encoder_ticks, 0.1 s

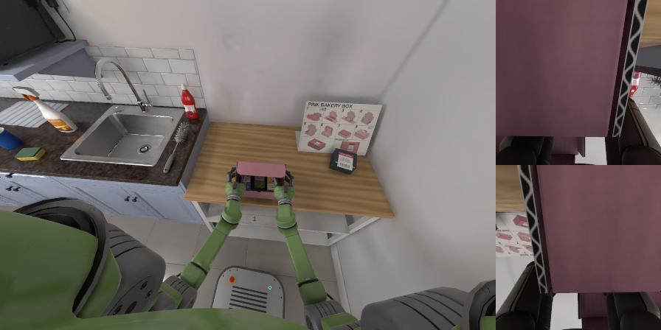R joints -20 -12 8 86 -102 -17 22, 596 -78 911, 99 10 -8, -10 99 -1, 2, tips 18 -9 146, 18 9 146, -18 9 145, -18 -9 146. L joints -17 -17 10 88 -97 -25 22, 578 143 908, 99 8 -8, -8 100 1, 0, tips 19 12 144, 18 -1 143, -18 -2 144, -18 9 145. Torso joints 761. Base. Camera 105 13 1600, 60 10 -80, 17 -99 0
1825,1907,2134,3028,884,1858,2295,2,18,-9,146,18,9,146,-18,9,145,-18,-9,146,1858,1851,2159,3047,945,1764,2296,0,19,12,144,18,-1,143,-18,-2,144,-18,9,145,761,0,0,2048

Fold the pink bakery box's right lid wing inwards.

1824,1900,2135,3034,886,1857,2294,22,18,-23,146,18,21,146,-18,21,146,-18,-22,146,1858,1851,2158,3048,938,1764,2297,0,19,-13,129,18,34,117,-18,36,111,-18,-35,106,761,0,0,2048
